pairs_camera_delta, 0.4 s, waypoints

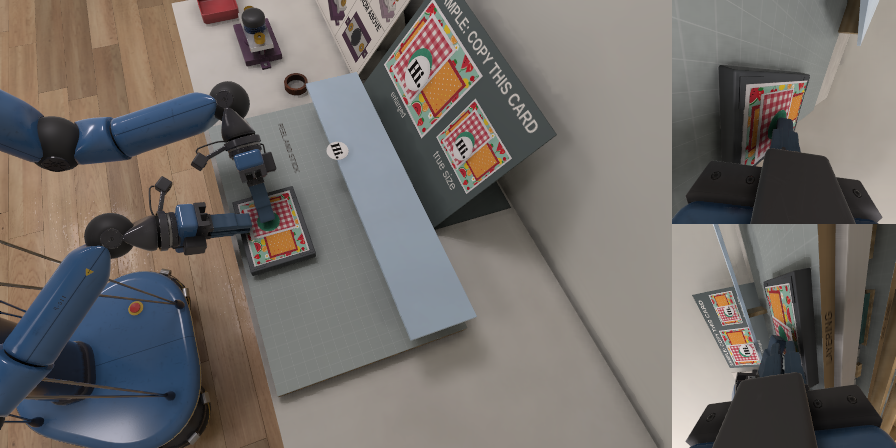R -177 -1 784, 87 -9 49, -38 51 77, 8. L -136 -17 798, 29 95 13, 21 7 -98, 0. Base. Camera 1630, 3 -44 -90

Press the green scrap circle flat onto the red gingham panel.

R: position x=+2 y=-1 z=-2 rotation rx=+0.0 ry=-0.5 rz=-0.9 grip=+1 | L: position x=+0 y=+0 z=+1 rotation rx=+0.5 ry=-0.3 rz=+0.2 | base forward=+0 left=+0 turn_left=+0.0
